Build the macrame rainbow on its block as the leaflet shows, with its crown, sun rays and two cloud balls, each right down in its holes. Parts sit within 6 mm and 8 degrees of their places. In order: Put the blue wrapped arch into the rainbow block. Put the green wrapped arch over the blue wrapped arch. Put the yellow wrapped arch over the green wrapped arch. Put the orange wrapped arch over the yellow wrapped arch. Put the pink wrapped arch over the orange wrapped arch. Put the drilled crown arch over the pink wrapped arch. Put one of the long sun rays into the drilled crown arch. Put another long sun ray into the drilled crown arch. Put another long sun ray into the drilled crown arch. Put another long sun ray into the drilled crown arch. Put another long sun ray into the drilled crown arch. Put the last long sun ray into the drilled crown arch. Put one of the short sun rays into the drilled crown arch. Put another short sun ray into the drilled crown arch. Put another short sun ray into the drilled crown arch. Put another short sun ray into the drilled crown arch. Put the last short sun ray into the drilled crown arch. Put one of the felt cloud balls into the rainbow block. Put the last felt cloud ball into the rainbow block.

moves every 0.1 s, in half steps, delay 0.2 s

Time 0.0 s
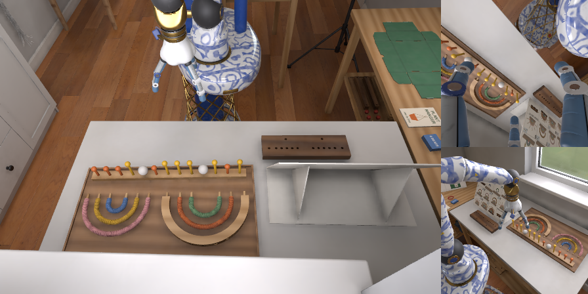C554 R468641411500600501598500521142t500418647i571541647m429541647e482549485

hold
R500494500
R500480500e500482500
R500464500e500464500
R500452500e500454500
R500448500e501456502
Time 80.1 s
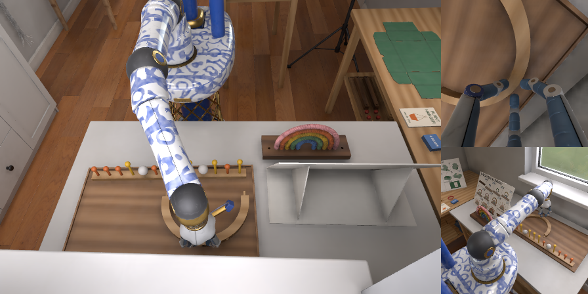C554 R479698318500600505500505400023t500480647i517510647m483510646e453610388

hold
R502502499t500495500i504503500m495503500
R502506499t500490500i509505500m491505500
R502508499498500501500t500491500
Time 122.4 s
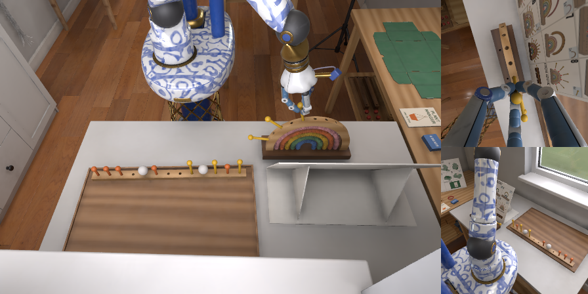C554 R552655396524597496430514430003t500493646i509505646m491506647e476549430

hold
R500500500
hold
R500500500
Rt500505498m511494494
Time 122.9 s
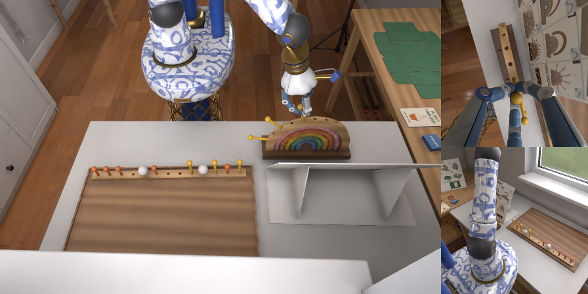C554 R552657395524597496430514430003t500493646i509505646m491506647e477549429

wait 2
R500500500500498500500i490497496m509496495
Rt500502499i496499498m504498498
Rt500499500i500500499m499500500
Ri501500500m499500500
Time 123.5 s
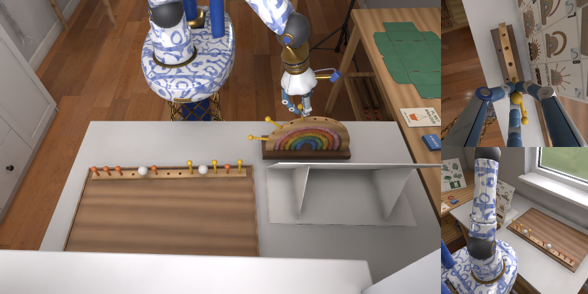C554 R552657395524597496431514429003t500493646i509505646m491506647e477549429

Rt500498500i501501500m499501500
Rt500498500i502501500m498501500
Rt500495500i504502500m496502500
Rt500489500i508505500m492505500
R498496501t500484500i512507500m488507500
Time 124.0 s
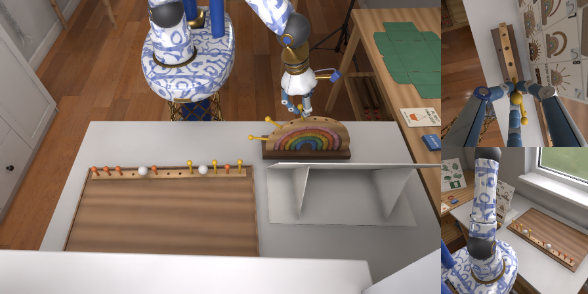C554 R552657395524597496431514429008t500490646i511506647m489507647e477549429

R497490500m491505500
R494482500
R492472499
R484452500498498501500
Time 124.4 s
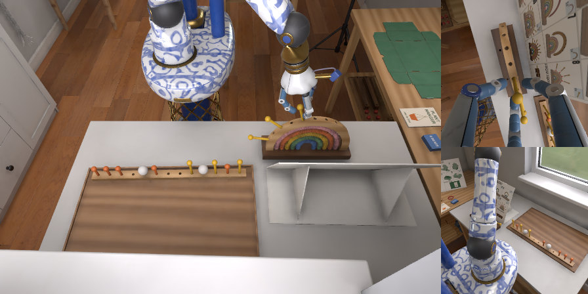C554 R552656396524597496431514429034t500475646i521512646m478513647e477549430

R475436498
R454432493501496504500
R430440484501494507500
R409456478501492507500
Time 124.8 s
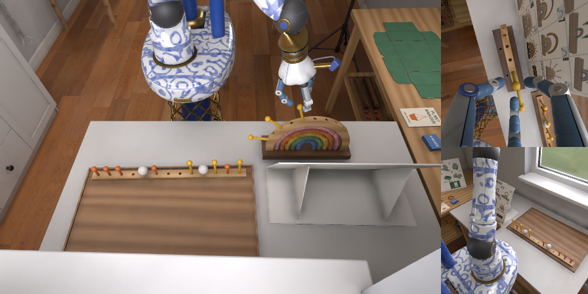C554 R548646395524597495431513428038t500473646i524514646m476514647e472545434

R398474475502492509500
R394492473502492509500
R393508471501492510500
R393520471501494510500
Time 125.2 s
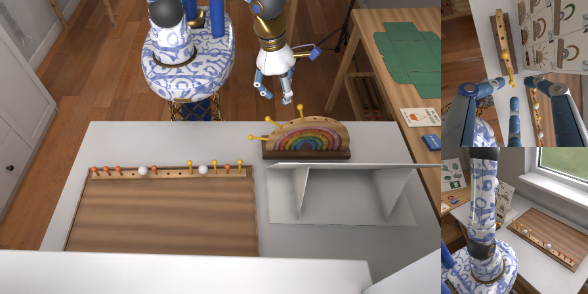C554 R531636391520598497435511425038t500473646i524514646m476514647e463540442

R397530470501494510500
R400540470501492510500
R403548473501492510500
R407556475499492508500
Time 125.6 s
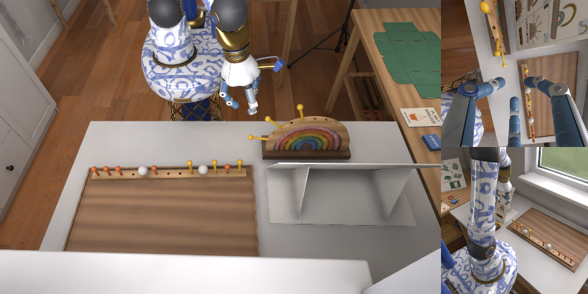C554 R509640386514599498438507422038t500473646i524514646m476514647e457538444

R412562475499492508500e473514463
R418568476499494508500
R422574478499494508500
R428580481499492508500
